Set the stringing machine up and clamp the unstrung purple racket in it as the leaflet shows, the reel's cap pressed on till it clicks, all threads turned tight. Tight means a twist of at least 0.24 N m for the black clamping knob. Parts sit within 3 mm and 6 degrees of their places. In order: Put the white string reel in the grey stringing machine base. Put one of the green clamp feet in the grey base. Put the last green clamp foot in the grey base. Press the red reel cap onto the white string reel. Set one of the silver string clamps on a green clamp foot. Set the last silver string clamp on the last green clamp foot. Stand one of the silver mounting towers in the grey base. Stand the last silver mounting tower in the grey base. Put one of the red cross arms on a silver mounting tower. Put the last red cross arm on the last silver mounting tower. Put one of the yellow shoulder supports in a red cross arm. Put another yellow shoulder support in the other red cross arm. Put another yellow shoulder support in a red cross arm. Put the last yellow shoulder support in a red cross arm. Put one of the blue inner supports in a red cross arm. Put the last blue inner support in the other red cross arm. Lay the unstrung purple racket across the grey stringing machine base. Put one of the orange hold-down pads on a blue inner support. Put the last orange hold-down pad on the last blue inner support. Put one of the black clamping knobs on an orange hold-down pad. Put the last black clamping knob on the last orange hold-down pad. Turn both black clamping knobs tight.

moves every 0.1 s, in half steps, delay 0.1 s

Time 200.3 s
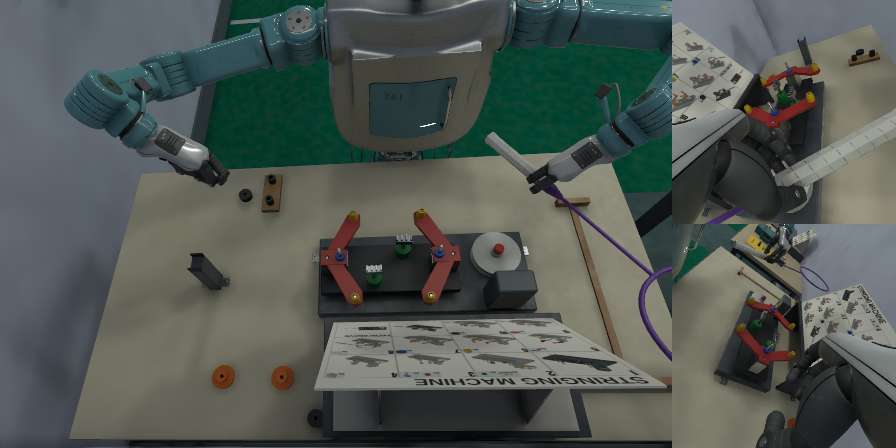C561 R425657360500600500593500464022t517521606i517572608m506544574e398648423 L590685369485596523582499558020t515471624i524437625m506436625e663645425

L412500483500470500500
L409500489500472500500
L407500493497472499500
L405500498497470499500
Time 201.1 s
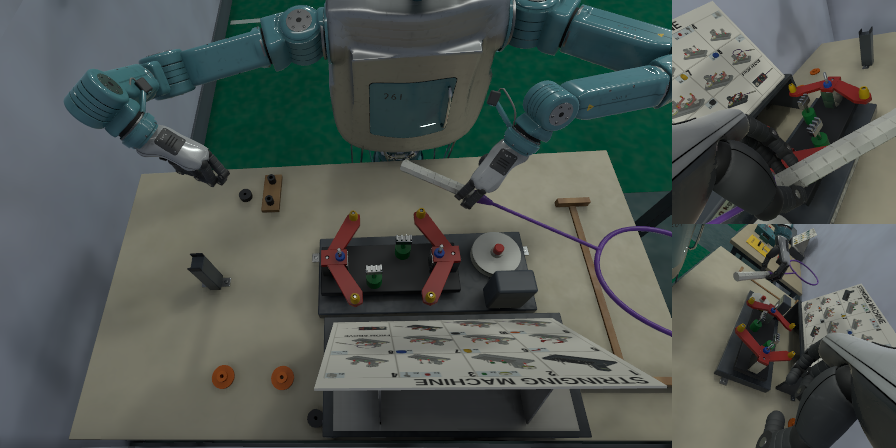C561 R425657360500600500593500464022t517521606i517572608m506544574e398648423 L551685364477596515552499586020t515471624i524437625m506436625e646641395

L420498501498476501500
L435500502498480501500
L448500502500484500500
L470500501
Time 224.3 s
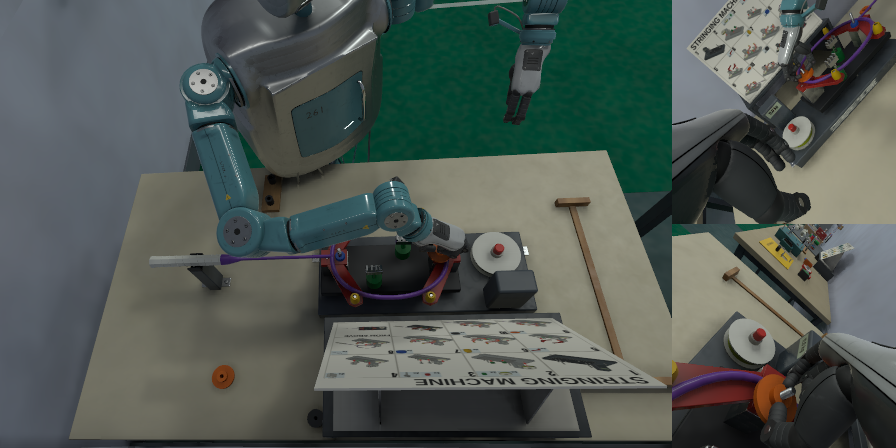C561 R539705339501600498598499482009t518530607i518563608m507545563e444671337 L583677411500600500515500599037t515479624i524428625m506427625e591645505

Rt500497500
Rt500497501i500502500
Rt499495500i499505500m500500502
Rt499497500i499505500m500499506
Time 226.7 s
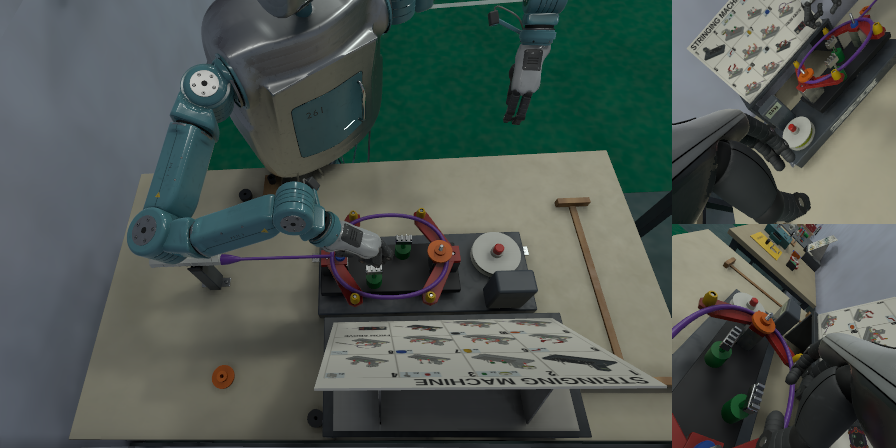C561 R495693330501600498597499476022t517521607i517573608m507544574e401665336 L583677411500600500515500599037t515479624i524428625m506427625e591645505

R403544465
R405544462500504500500
R408546458
R408546455501504502500
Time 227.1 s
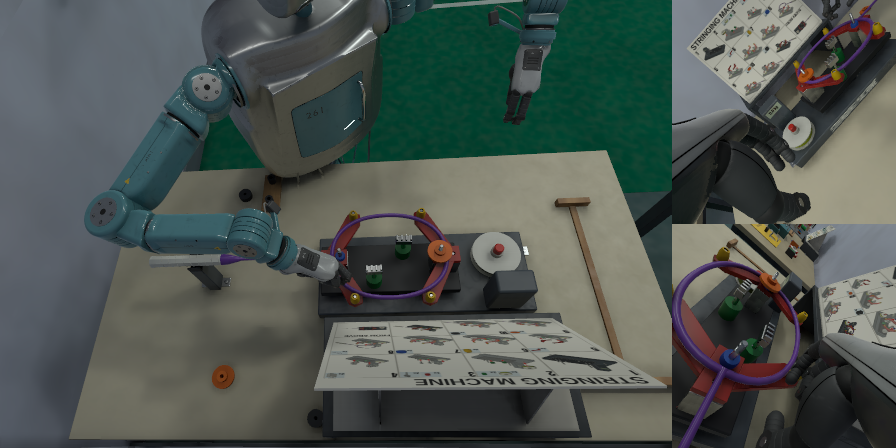C561 R475703323501600499596499473022t517521607i517573608m507544574e381662345 L583677411500600500515500599037t515479624i524428625m506427625e591645505

R410544450
R411544447500504500500
R414544445500504500500
R415544442
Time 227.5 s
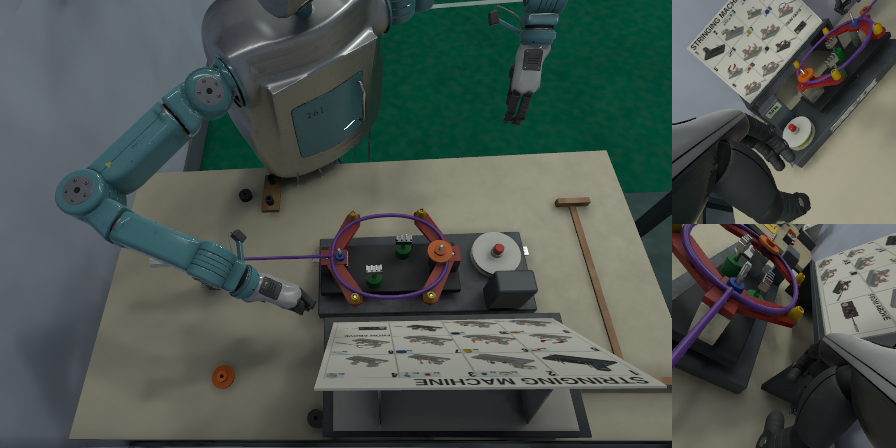C561 R456712313501600499596499471022t517521607i517573608m507544574e369655353 L583677411500600500515500599037t515479624i524428625m506427625e591645505

R416544440501504502500
R417544439
R417544439500504500500
R419544438
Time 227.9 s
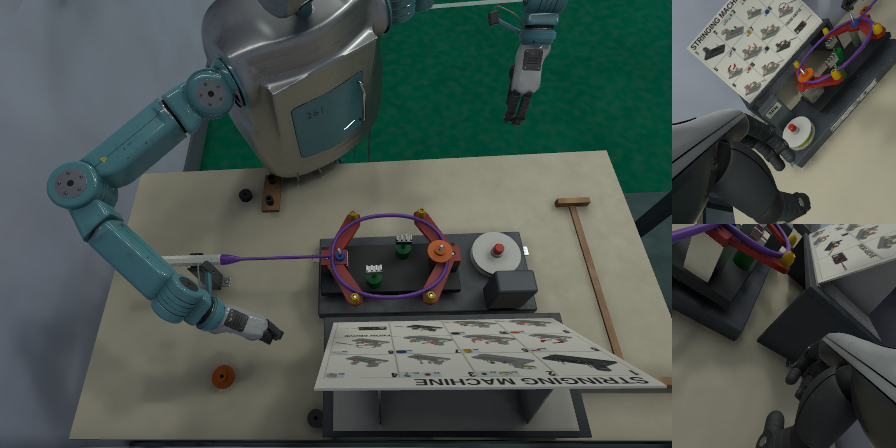C561 R438722300500600500595500469022t517521607i517573608m507544574e367654355 L583677411500600500515500599037t515479624i524428625m506427625e591645505

R422542438498502501500
R426540441499502503500
R434536448499504503500e522526483
R447528459
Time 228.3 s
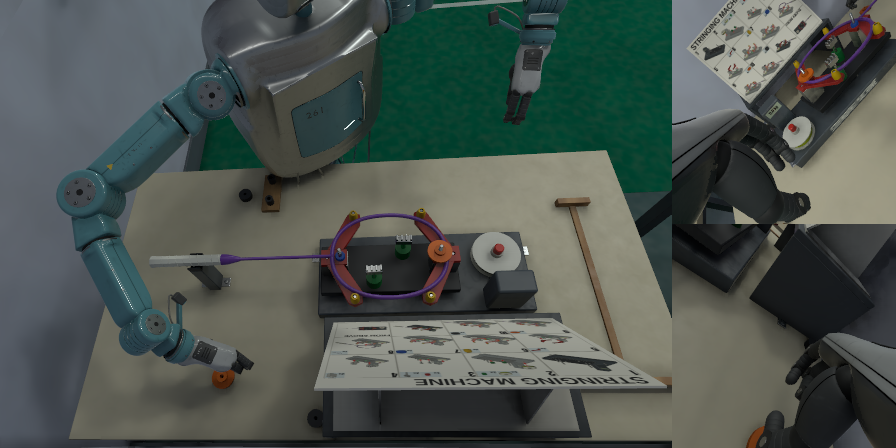C561 R421730287501600500594499467022t517521607i517573608m507544574e369659353 L583677411500600500515500599037t515479624i524428625m506427625e591645505

R470514475
R491506491
hold
R500500500
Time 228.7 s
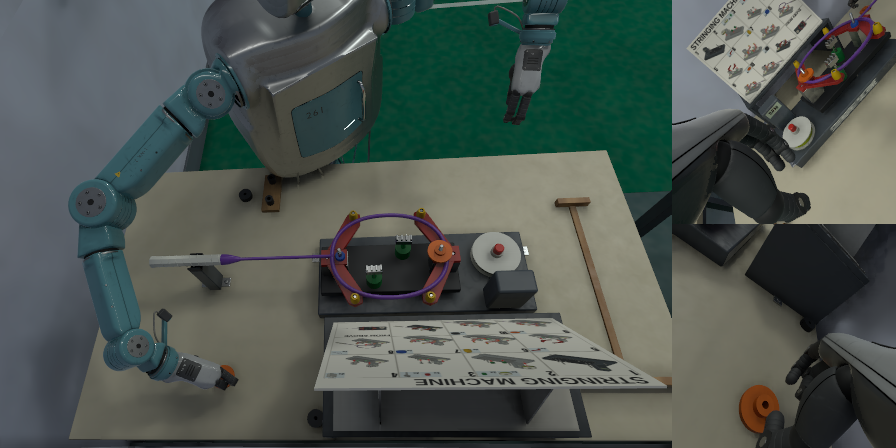C561 R414734282500600500594500466022t517521607i517573608m507544574e373662351 L583677411500600500515500599037t515479624i524428625m506427625e591645505

hold
R500512500t500501500i500499500
R500532500t500504499i500496499m500500499
R501542502t500501500i500499500m499500500
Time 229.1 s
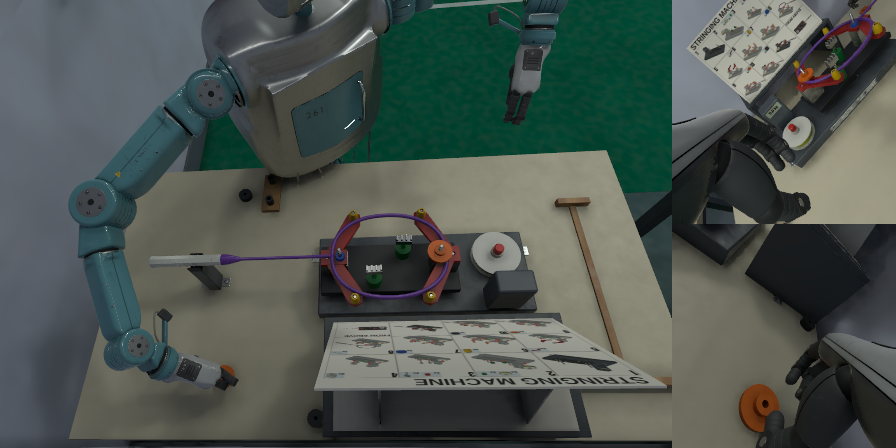C561 R414735281500600500594500466022t517521607i517573608m507544574e373662351 L583677411500600500515500599037t515479624i524428625m506427625e591645505

R500540500t500503499i500497499m500500499
R500528500t500501500i500499500m500500501
Ri500498500m500499500
Rt500503499i500496499m500500498
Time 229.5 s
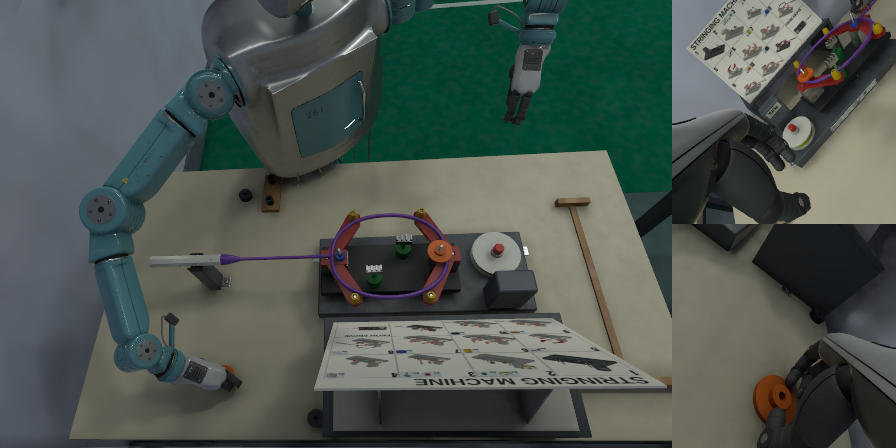C561 R414743282500600500594500466017t517525606i517570607m506544574e375667350 L583677411500600500515500599037t515479624i524428625m506427625e591645505

Rt500501500i500498501m500500501
Rt501506500i501494501m500500501
Rt501508501i501496501
Rt501507501i501496501
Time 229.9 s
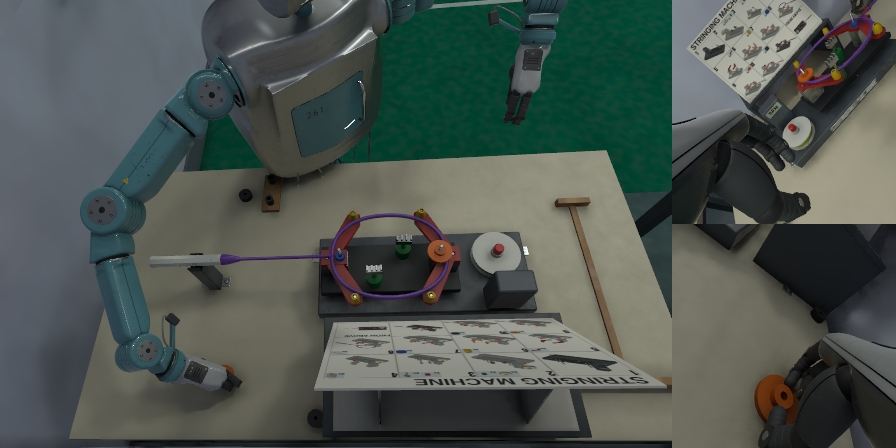C561 R414743282500600500594500466013t517527606i517566607m506543574e375667350 L583677411500600500515500599037t515479624i524428625m506427625e591645505

Rt500497500i499500500
Rt500499498i500497498m500500499
Rt500502497i500494497m500500497
Rt500506497i501494497
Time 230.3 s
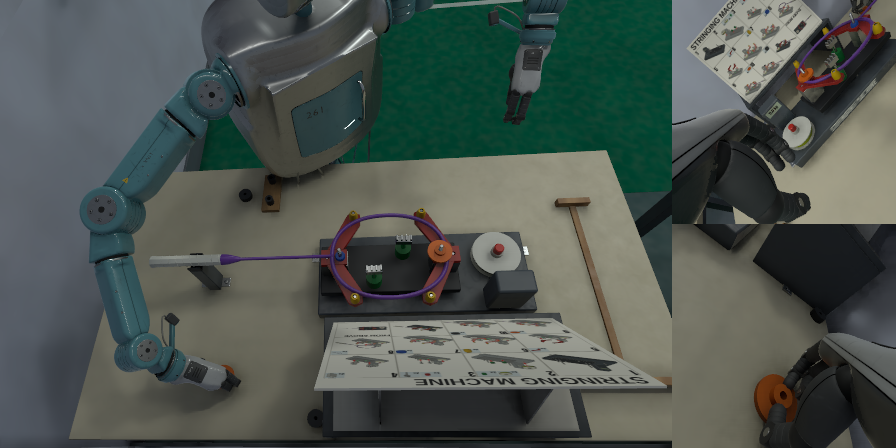C561 R414743282500600500594500466010t517528607i518564607m506543574e375667350 L583677411500600500515500599037t515479624i524428625m506427625e591645505

Ri501495498m500500497
Rt500506498i501493498m500500497
Rm500500497
Rm500500497
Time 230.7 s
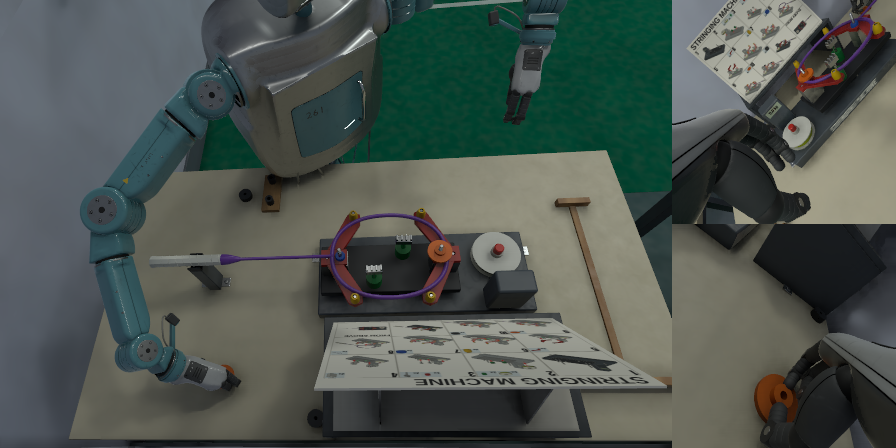C561 R414743282500600500594500466009t517530606i518563607m506543570e375667350 L583677411500600500515500599037t515479624i524428625m506427625e591645505

hold
Rm500500497
R503484501
R505450504500498500500m500500497
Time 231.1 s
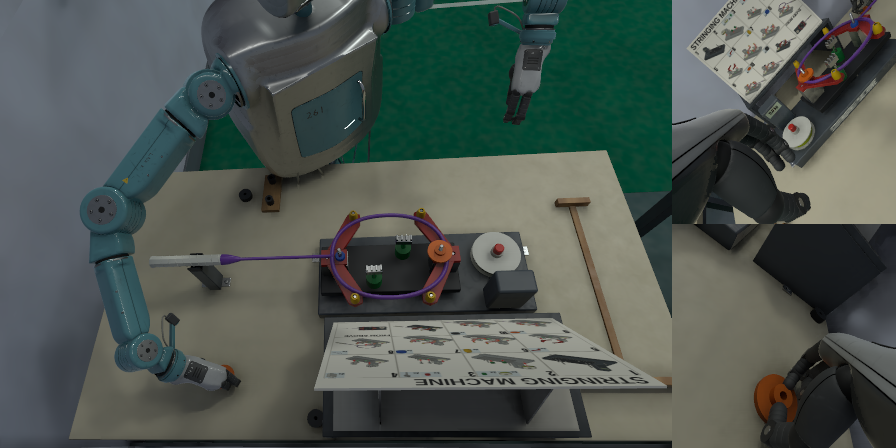C561 R414743282500600500594500466008t517530606i518563608m506543566e375667350 L583677411500600500515500599037t515479624i524428625m506427625e591645505

R516420512
R531408526500496500500
R549412539502494499500m500501498
R562424550502494499500
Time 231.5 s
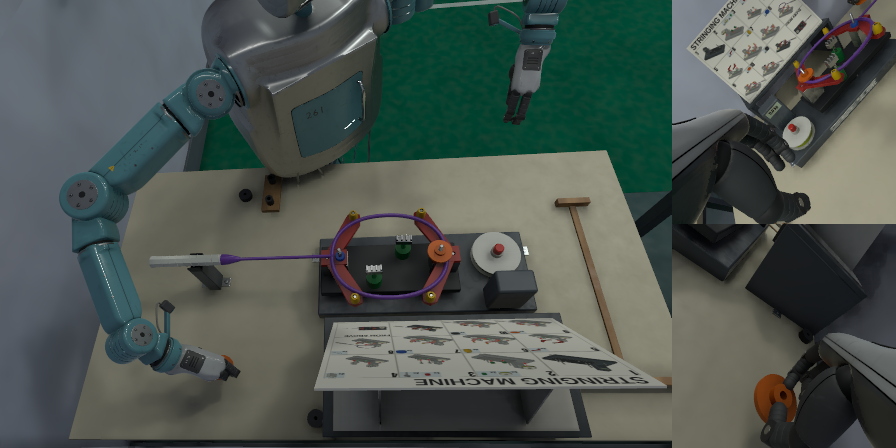C561 R419727286500600499595500468008t517530606i518563608m506543564e370659353 L583677411500600500515500599037t515479624i524428625m506427625e591645505

R573438556500494500500
R578450562500494500500
R582458564
R583462566502496499500
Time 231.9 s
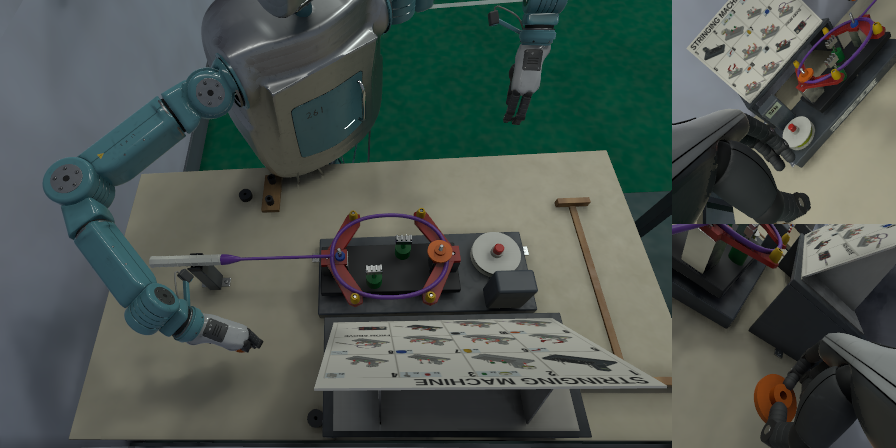C561 R434714298499600499596500472009t518530606i518563608m506544563e366652356 L583677411500600500515500599037t515479624i524428625m506427625e591645505

R583464566501494497500
R586464567501494497500
R586464567502494499500
R586464567502494499500e528518473
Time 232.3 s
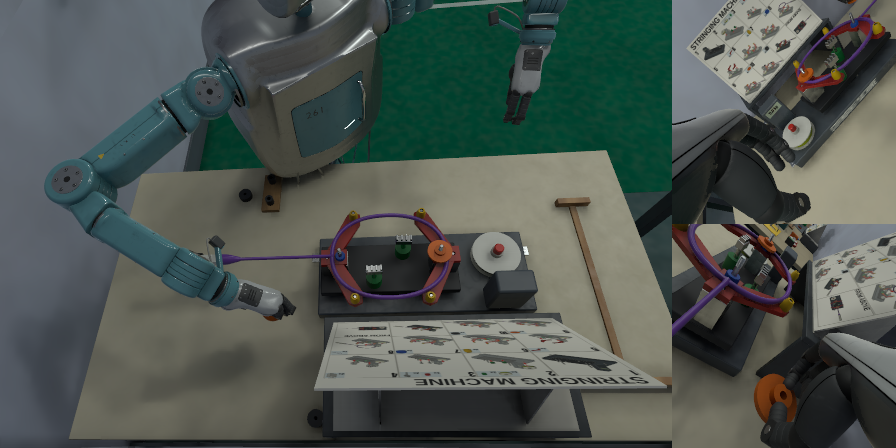C561 R452706312500600499597500475009t518530606i518563608m506544563e367652355 L583677411500600500515500599037t515479624i524428625m506427625e591645505

R583464566500494500500
R583464566500494500500
R583466566502496499500
R582466564502496499500
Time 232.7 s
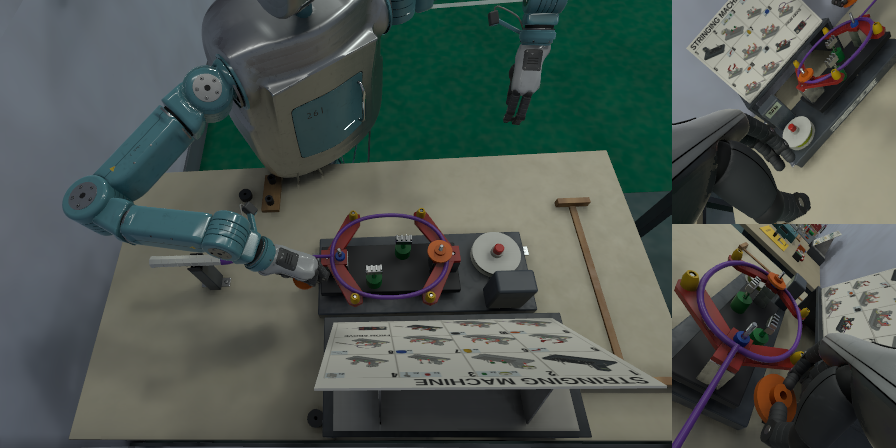C561 R469699326500600499598500479009t518530606i518563608m506544563e375657348 L583677411500600500515500599037t515479624i524428625m506427625e591645505

R574468559500496500500
R562474550500496500500
R543482536
R520492516501498497500
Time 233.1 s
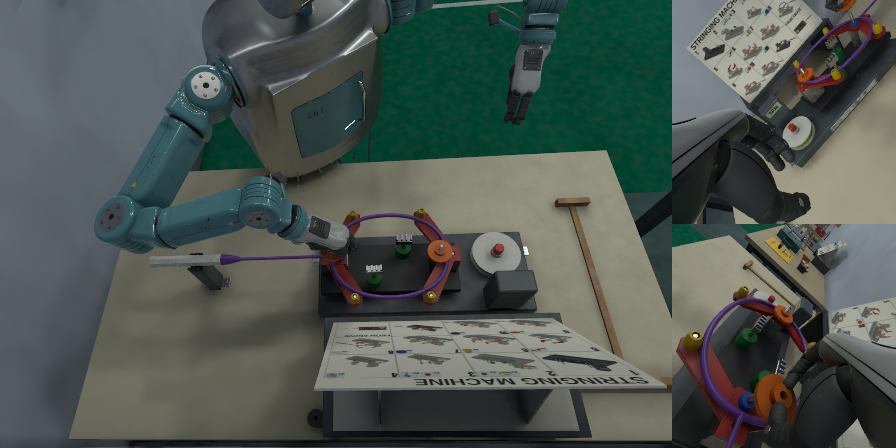C561 R484693338500600499598500482009t518530606i518563608m506544563e389662340 L583677411500600500515500599037t515479624i524428625m506427625e591645505

hold
hold
hold
R500512500498500501500
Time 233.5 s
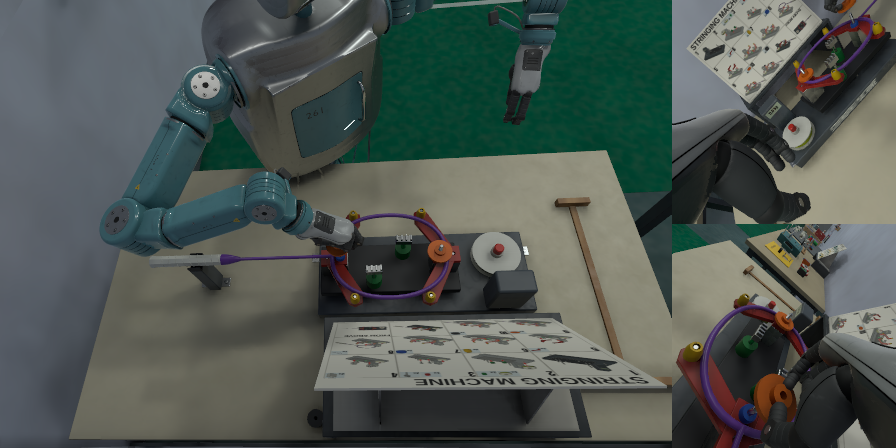C561 R485692339501600499598499482009t518530606i518563608m506544563e391663339 L583677411500600500515500599037t515479624i524428625m506427625e591645505

R498522501496500500500
R498524501496500500500
R498520501
R500516500
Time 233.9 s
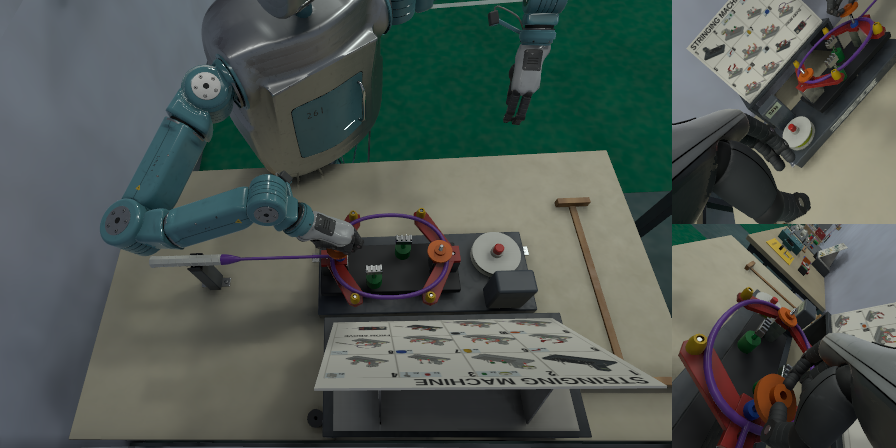C561 R485696339500600497598499482009t518530606i518563608m506544563e391664339 L583677411500600500515500599037t515479624i524428625m506427625e591645505

R500512500
R500510500
R500508500
R500506500
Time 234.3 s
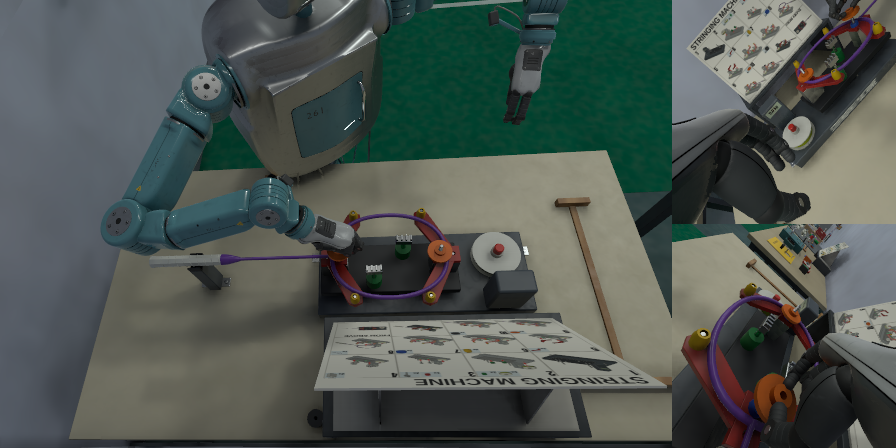C561 R485699339500600497598499482009t518530606i518563608m506544563e390665340 L583677411500600500515500599037t515479624i524428625m506427625e591645505

hold
hold
hold
R500512500
R500526500
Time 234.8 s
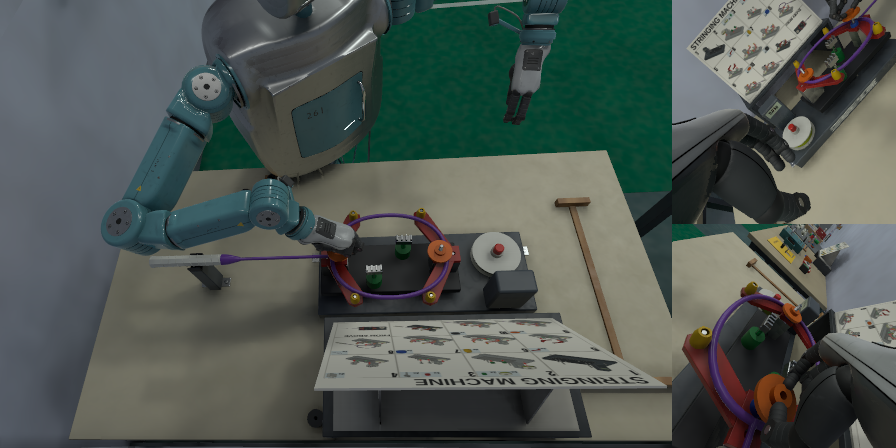C561 R485699339500600497598499482009t518530606i518563608m506544563e390665340 L583677411500600500515500599037t515479624i524428625m506427625e591645505

R500530500
R500526500t500504498i501494497
R500514500t500501499i500498499
Rt500499500i500501500
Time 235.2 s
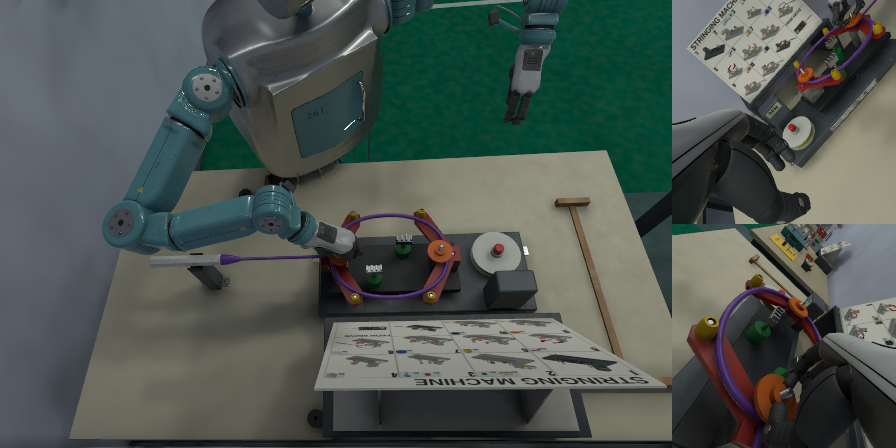C561 R485705339500600497598499482008t518530606i518563608m506544563e389667341 L583677411500600500515500599037t515479624i524428625m506427625e591645505

Rt500498500
Rt500497501i500502500
Rt500497501i500502500
Rt499496500i499504500
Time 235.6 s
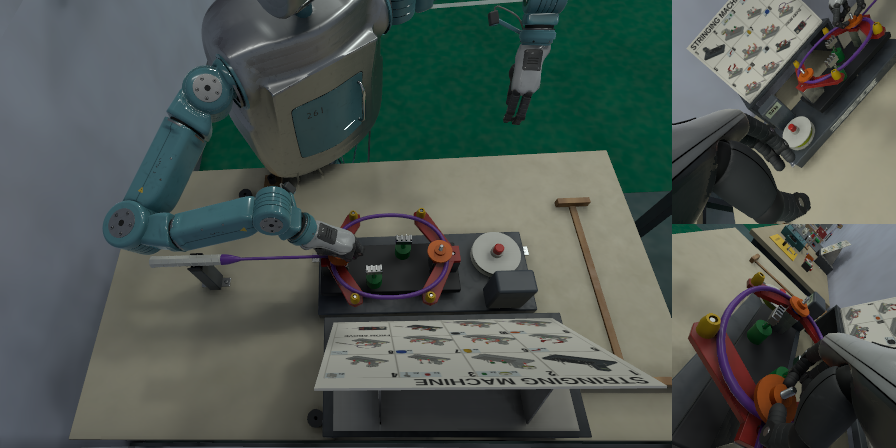C561 R485705339500600497598499482011t518528606i518565608m506544563e389668341 L583677411500600500515500599037t515479624i524428625m506427625e591645505

hold
hold
hold
hold
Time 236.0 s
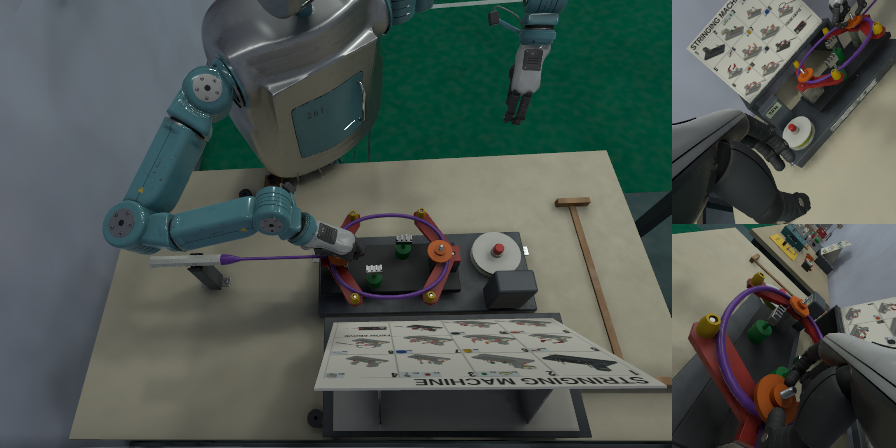C561 R485705339500600497598499482017t517524606i517569608m506544563e389668341 L583677411500600500515500599037t515479624i524428625m506427625e591645505

Rt500501500
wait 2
R500484500
R500468500
R500462500m500499504
R500466500m500499507
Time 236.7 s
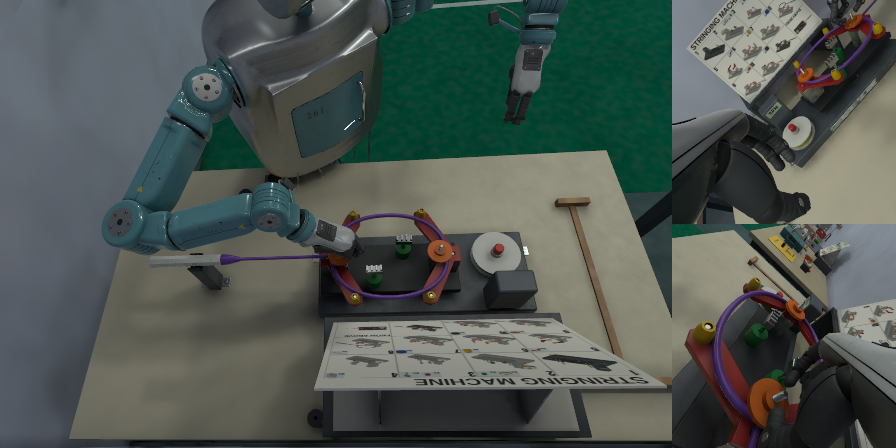C561 R485701339501600497598499482016t517525606i517569608m506544563e390666341 L583677411500600500515500599037t515479624i524428625m506427625e591645505

R500478500m500498507
Rm500500506
Rm500501505
hold
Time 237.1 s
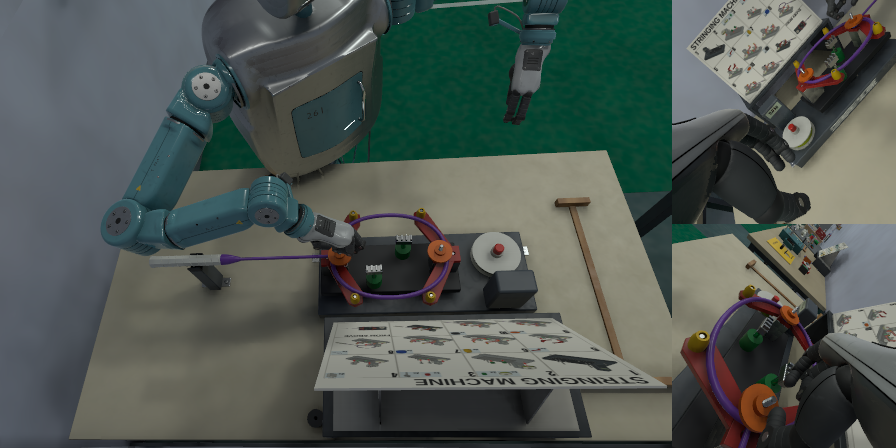C561 R485697339500600497598499482015t517525606i517569608m506543571e390665340 L583677411500600500515500599037t515479624i524428625m506427625e591645505

hold
Rt500499501i500501502m500500502
Rt501494508i500509510m499500512
Rt501481516i502522516m499509532
Rt501472516i506531513m499538547
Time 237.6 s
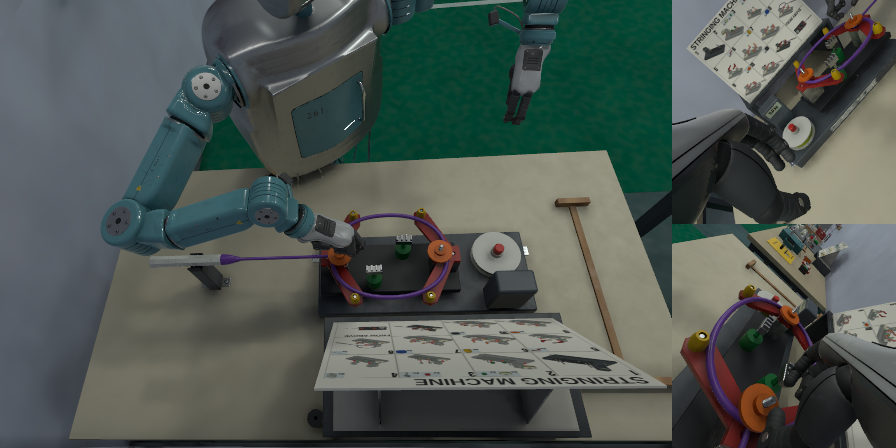C561 R485697339500600497598499482018t517524609i517571612m506543577e390665340 L583677411500600500515500599037t515479624i524428625m506427625e591645505

Rt498471509i504527505m501560538
Rt499481502i504512501m501553519
Rt498491499i503502500m501527502
Rt499496499i503501500m501511499
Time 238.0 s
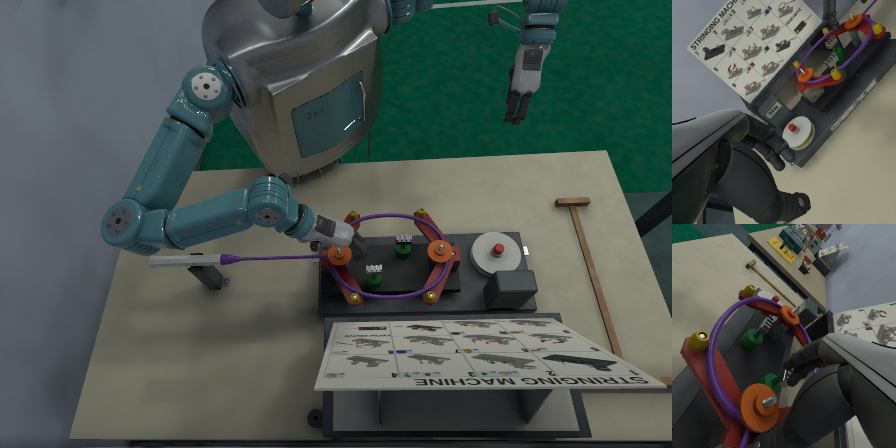C561 R485697339500600497598499482093t516492624i521605624m506596626e390665340 L583677411500600500515500599037t515479624i524428625m506427625e591645505

Rm500504500
hold
R496486493499506498500t499505501i500490501m500491500
R486458483500518496500t499511501i500484501m500488500
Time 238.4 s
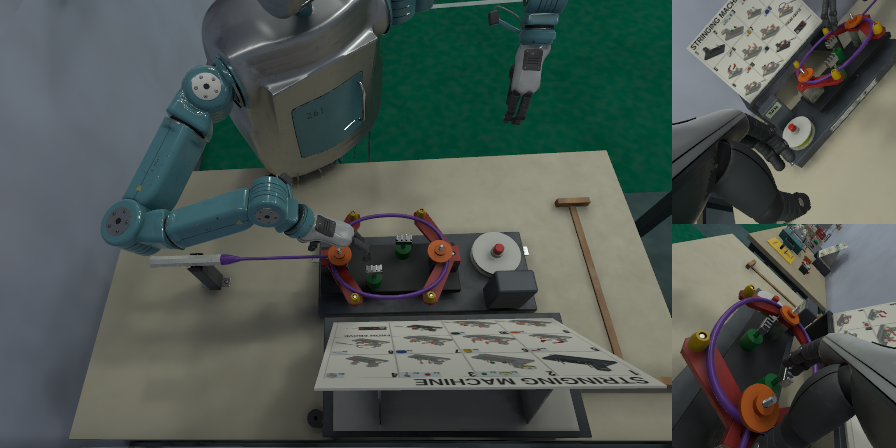C561 R485697339500600497598499482096t516488623i524605624m506606625e390665340 L583677411500600500515500599037t515479624i524428625m506427625e591645505

R471452464500528491500t500511501i500485501m500488500
R453474444500534488500t500512500i500488500m500488500
R442500429503536489500t500511500i500488500m500488500
R439516424505536488500t500511500i500489500m500488500
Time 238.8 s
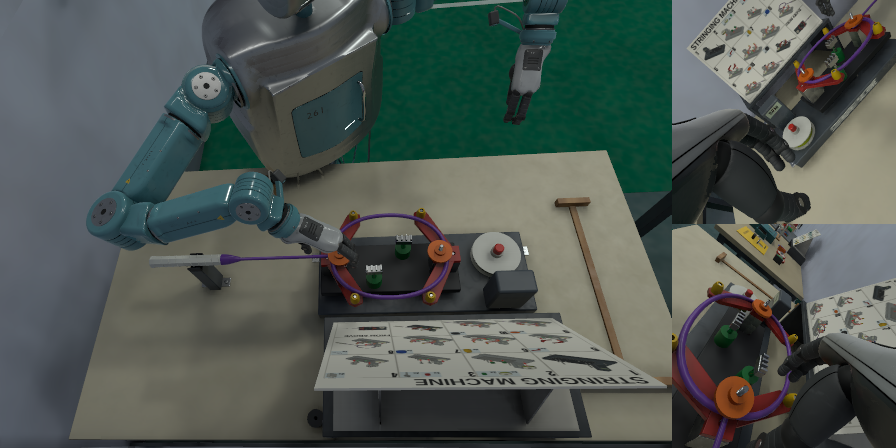C561 R479690332506600497593494465074t515501625i524588626m506592625e383660343 L583677411500600500515500599037t515479624i524428625m506427625e591645505

R442524425505536488500t500512500i500495500m500489500
R445528423503536489500t500509500i500496500m500495500
R452528419503536489500t500503500i500498500m500496500
R460528417505536488500t500503500
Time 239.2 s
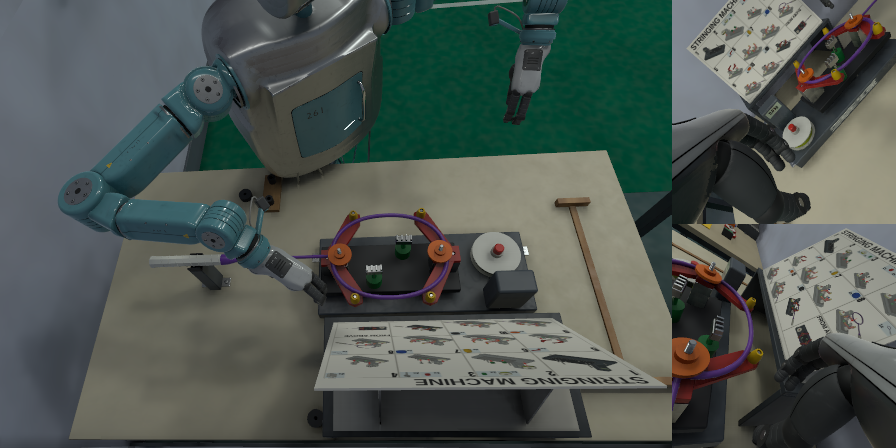C561 R468694315513599498580488441049t515514625i524578625m506579625e372655351 L583677411500600500515500599037t515479624i524428625m506427625e591645505

R468528415508534489500i500498500m500497500
R477528410508534489500t500501500i499500500m500499500
R488530408508536489500t500501500i500501500e524520482
R496528408508536489500i500501500
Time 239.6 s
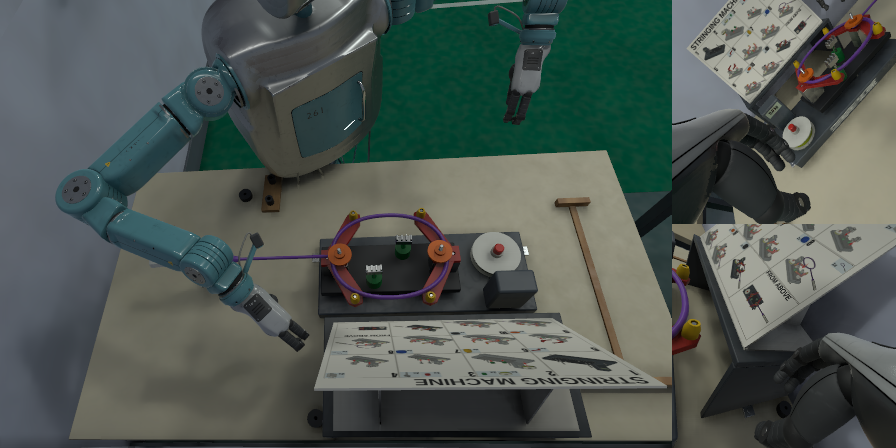C561 R461700297521598499562486423045t515516625i524576625m506576625e371657351 L583677411500600500515500599037t515479624i524428625m506427625e591645505

R504526408508534489500
R510528407510534490500
R512534411510536490500
R513544417510536490500
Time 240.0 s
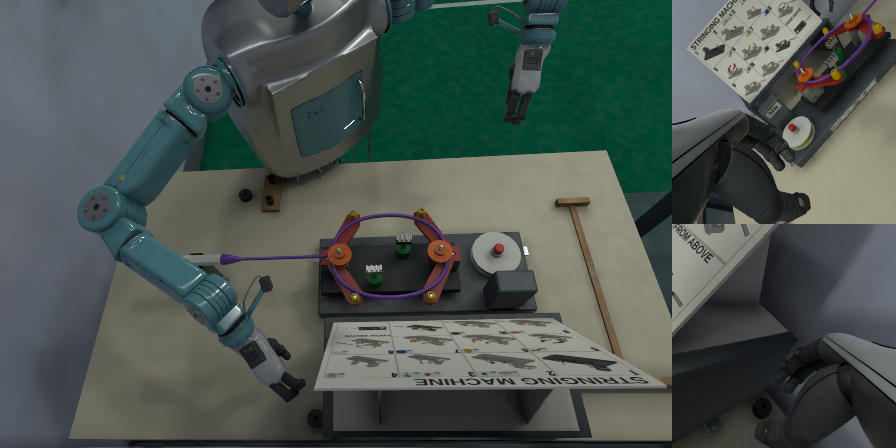C561 R461706278529596500539488409045t515517625i524577625m506576625e380663345 L583677411500600500515500599037t515479624i524428625m506427625e591645505

R511560430510534490500
R509574447512534489500
R506580467512532489500
R504578482510528490500
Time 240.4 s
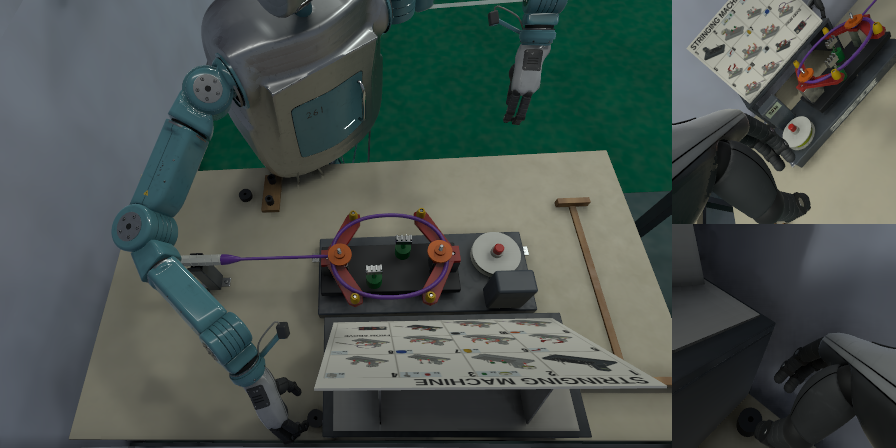C561 R464720262537593500511496401045t515517625i524577625m506576625e395674341 L583677411500600500515500599037t515479624i524428625m506427625e591645505

R502556492506518494500
R502528499503508498500
hold
hold
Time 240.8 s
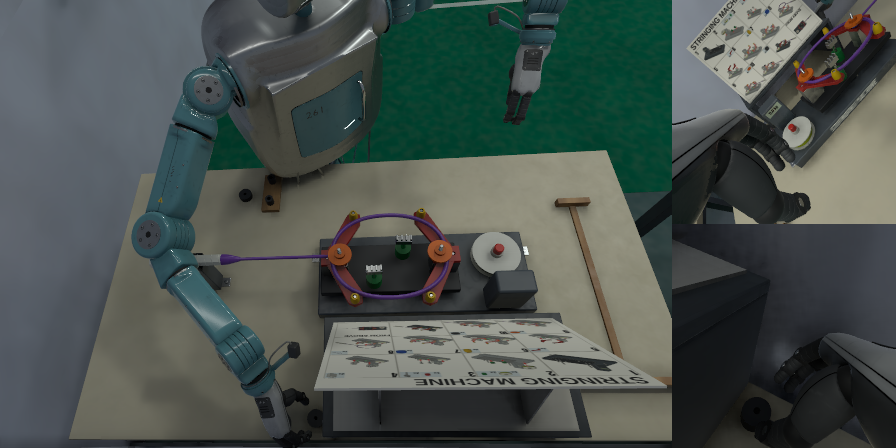C561 R464730260541591500500500400045t515517625i524577625m506576625e398677341 L583677411500600500515500599037t515479624i524428625m506427625e591645505

R516520500
R528540500
R523546501e526516497
R510538501e516510500
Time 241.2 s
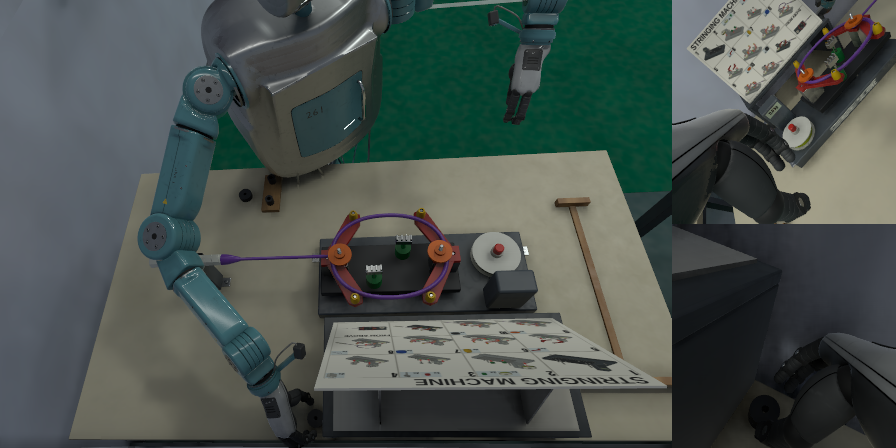C561 R467734260541591501500500400045t515517625i524577625m506576625e402679341 L583677411500600500515500599037t515479624i524428625m506427625e591645505

R502522499e507506501
Re504504503
R500502500500502500500m500501500
Rt500503500i500497500m500498500
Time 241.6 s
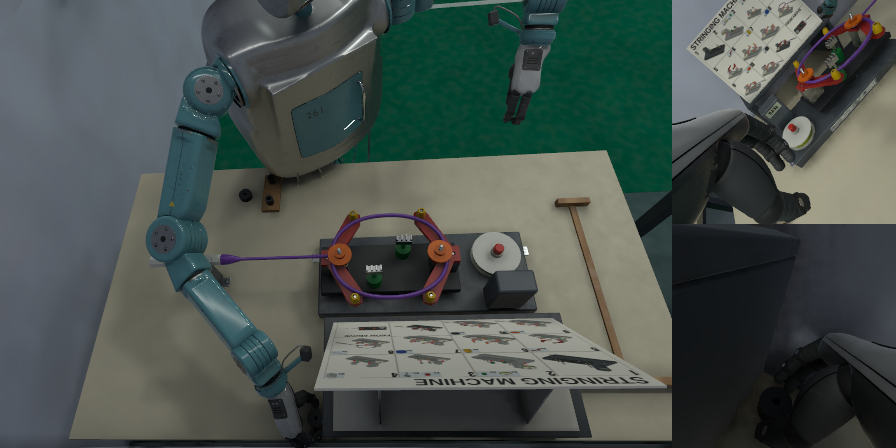C561 R468739260541591500500500400045t515517625i524577625m506576625e404681341 L583677412500600500515500599037t515479624i524428625m506427625e591645505

Rt500509500i500491500m500492500
Rt500503500i500499500m500499500
Rt501512498i499494499m500494499
Rt502522494i499489498m500489497
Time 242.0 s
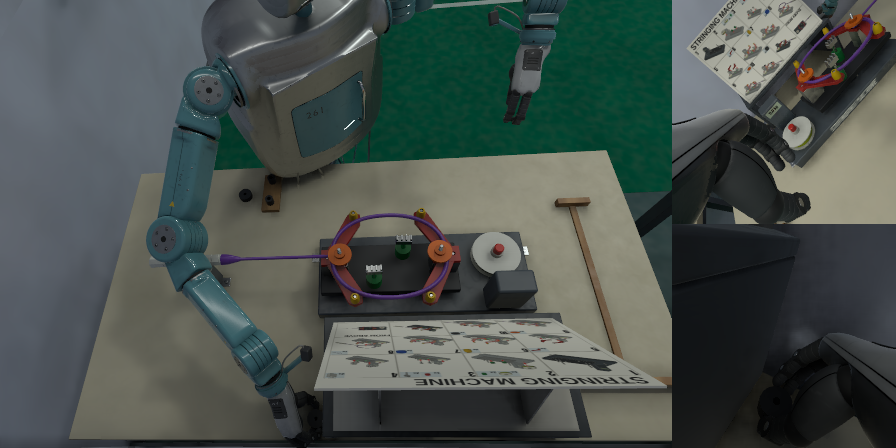C561 R468739260541591500499500400034t515522625i524571626m506571625e404681341 L583677411500600500515500599037t515479624i524428625m506427625e591645505

Rt502530490i498484496m499485495
Rt501520494i499489497m499490497
Rt501518495i499490498
hold
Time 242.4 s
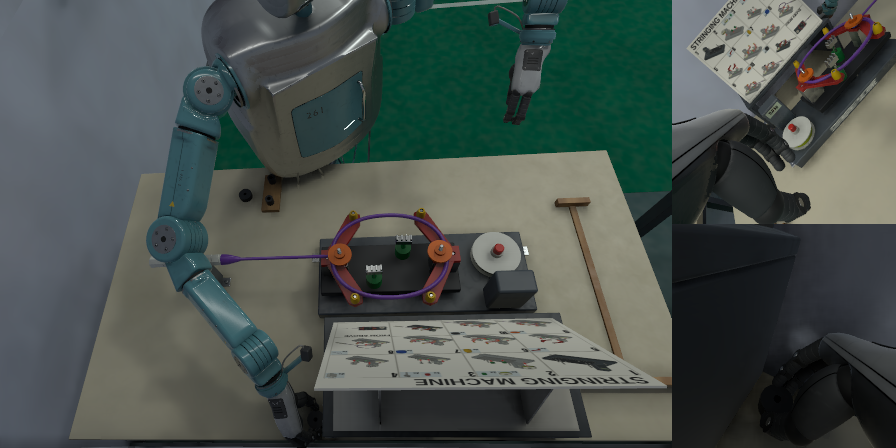C561 R468739260541591500499500400028t515526624i523570625m506569624e404681341 L583677411500600500515500599037t515479624i524428625m506427625e591645505

hold
hold
R500464500
R500426500t501517495i499491498m500492498
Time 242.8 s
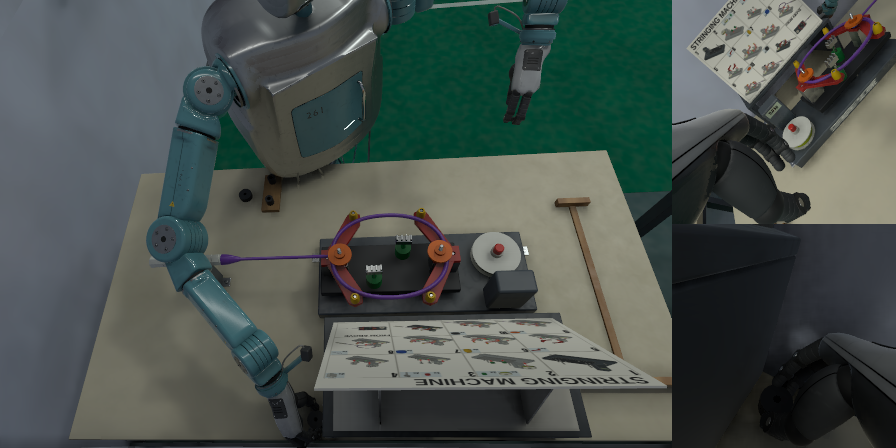C561 R468739260541591500499500400028t515526624i524570625m506569624e404681341 L583677411500600500515500599037t515479624i524428625m506427625e591645505

R500396500t501518495
R500388500t501516496
R500384500e483452486
R500384500
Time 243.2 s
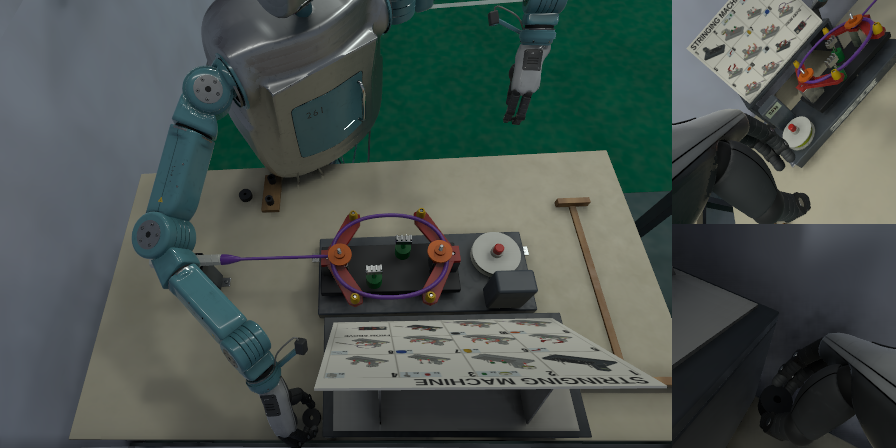C561 R468720260541591499499500400028t515526624i524570625m506570625e399674339 L583677411500600500515500599037t515479624i524428625m506427625e591645505

R501384502
R502386503
R505390520
R507398542
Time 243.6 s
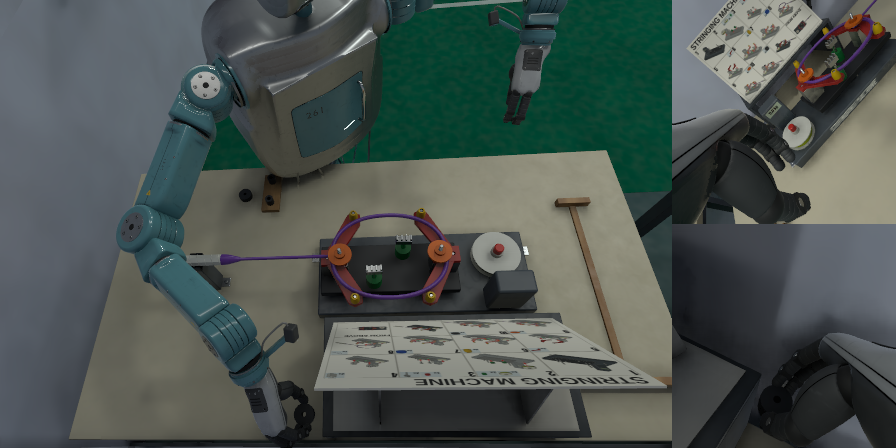C561 R468693261541591500499500400028t515526624i524570625m506569625e397663337 L583677411500600500515500599037t515479624i524428625m506427625e591645505

R513418568t501515496i499492498m500493498
R519438590t502517495i499491497m500492497e470476508
R519462604t502520494i499490497m500491497
R519478611t502522493i499489497m500489496
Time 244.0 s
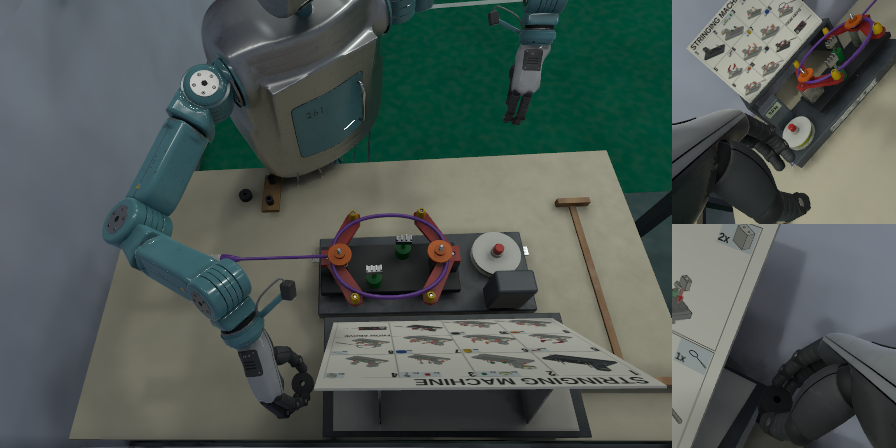C561 R471678274541591499499499400029t515526624i524570625m506569625e393659337 L583677411500600500515500599037t515479624i524428625m506427625e591645505

R521490615t502524492i498488497
R522494614502498499500t502525492i498487497m499488496
R522496614503492501500
R525496610503484501500
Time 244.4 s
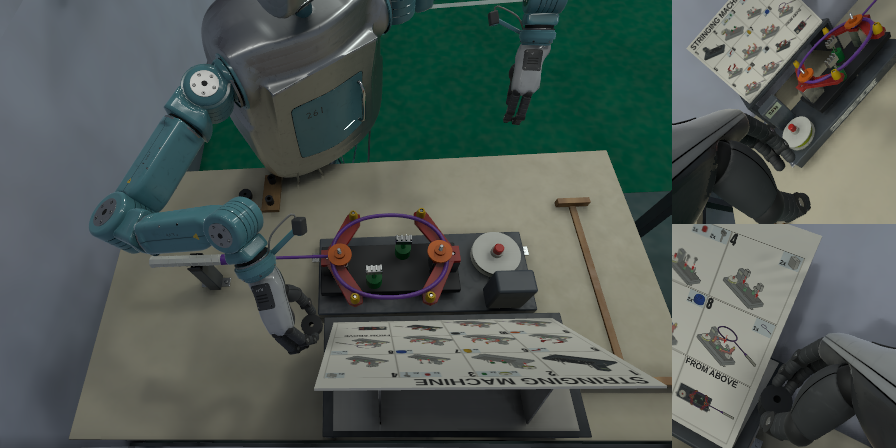C561 R475674297541591499499499400028t516526624i524570625m506569625e389658339 L583677411500600500515500599037t515479624i524428625m506427625e591645505

R534498605503472501500
R542498600502462499500t502523493
R551496595502460499500e525502488
R559496589503460501500t502522493i499488497m500489497e542502481
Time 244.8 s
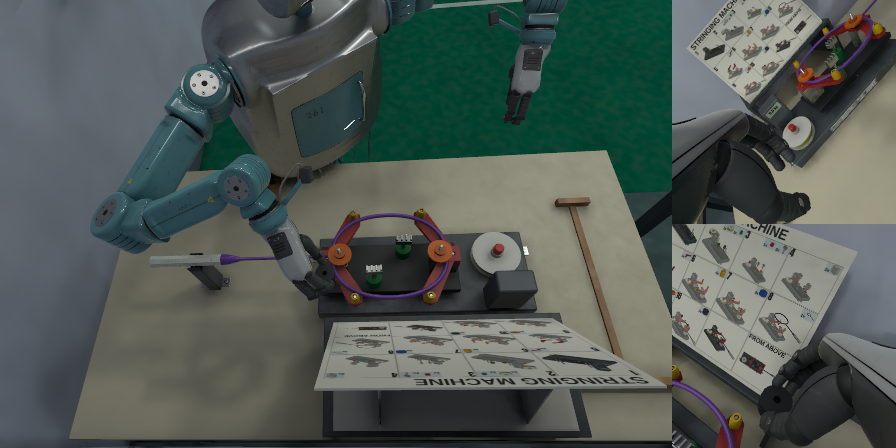C561 R481673320540591506517499401028t516526624i523569625m506569625e390659339 L583677411500600500515500599037t515479624i524428625m506427625e591645505

R568496581501458502500t501519495i499490498m500491498
R576496574500458500500t502520494i499489497m500491497
R584494568502460499500t501518495i499490498
R590494562502460499500t501515496i499492498m500493497
